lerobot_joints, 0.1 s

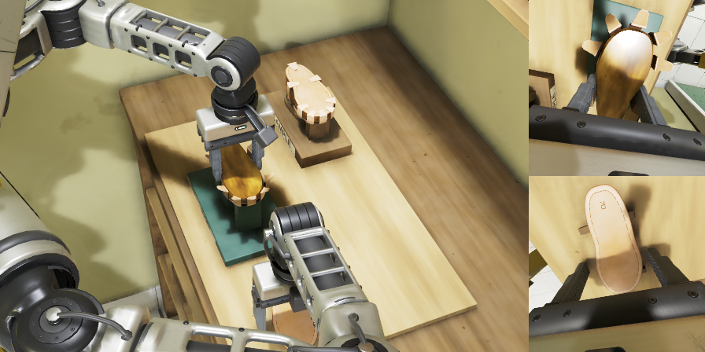R joints 90 53 -109 116 -98 73 -2, 382 -207 29, 0 1 -100, 92 -40 0, 88. L joints 91 14 -91 84 92 -90 -41, 460 13 124, -1 0 -100, -94 35 1, 56. Torso joints 385. Base. Camera -57 -660 1004, 44 52 -73, 76 -65 0
{"right_j1.pos": 90.4, "right_j2.pos": 53.1, "right_j3.pos": -108.8, "right_j4.pos": 116.0, "right_j5.pos": -97.8, "right_j6.pos": 72.7, "right_j7.pos": -2.4, "right_grip.pos": 80, "left_j1.pos": 91.3, "left_j2.pos": 14.5, "left_j3.pos": -90.6, "left_j4.pos": 84.1, "left_j5.pos": 91.8, "left_j6.pos": -89.8, "left_j7.pos": -40.7, "left_grip.pos": 51, "t1.pos": 385.4, "forward.pos": 0.0, "left.pos": 0.0, "turn_left.pos": 0.0}

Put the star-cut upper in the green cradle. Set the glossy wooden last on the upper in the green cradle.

{"right_j1.pos": 90.5, "right_j2.pos": 53.1, "right_j3.pos": -108.7, "right_j4.pos": 116.0, "right_j5.pos": -97.8, "right_j6.pos": 72.7, "right_j7.pos": -2.4, "right_grip.pos": 56, "left_j1.pos": 91.2, "left_j2.pos": 14.5, "left_j3.pos": -90.7, "left_j4.pos": 84.2, "left_j5.pos": 91.8, "left_j6.pos": -89.7, "left_j7.pos": -40.6, "left_grip.pos": 78, "t1.pos": 385.2, "forward.pos": 0.0, "left.pos": 0.0, "turn_left.pos": 0.0}
